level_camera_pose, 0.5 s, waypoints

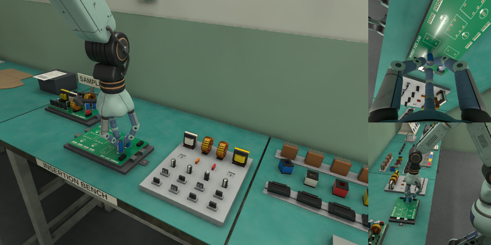R -158 377 573, 2 100 5, 47 -5 88, 20, tips 0 -17 146, 16 9 146, -16 9 146. Base. Camera 432, 3 48 88, 100 -6 0
R460594393502600505547495588020t500500500i500500500m500500500 B500500500

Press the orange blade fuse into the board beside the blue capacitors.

R480590391501600503587497549021t500498501i499500500
